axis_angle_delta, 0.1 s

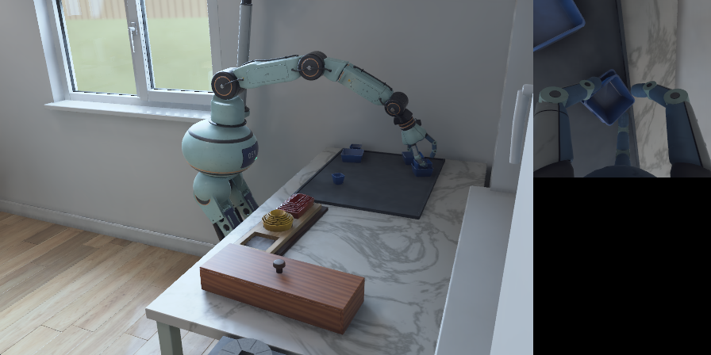R 778 97 73, 46 20 -86, 74 -62 25, 54, tips 0 -41 147, 20 11 143, -35 23 147. Base. Camera 993 -1750 700, -41 84 -36, 90 43 -4

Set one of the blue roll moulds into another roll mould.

position: 0.1 0.1 0.0; rotation: -0.08 0.90 0.43 0.6; gripper: 6.6; thumb: 0.0 -0.6 0.0; index: 1.0 0.6 0.1; middle: -0.7 0.2 0.0
base: 0.0 0.0 0.0
